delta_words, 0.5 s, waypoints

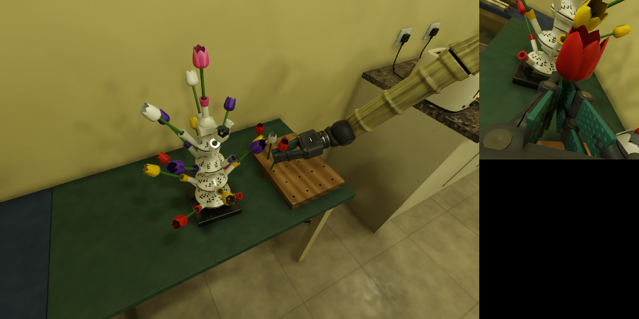R 148 573 568, -93 31 -19, -24 -16 96, 6. Base. Camera 706, 2 72 69, 100 -3 0

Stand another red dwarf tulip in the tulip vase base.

R left 27 near 96 tipaway 19 ccw 20 tipleft 20 close 6 B500500500
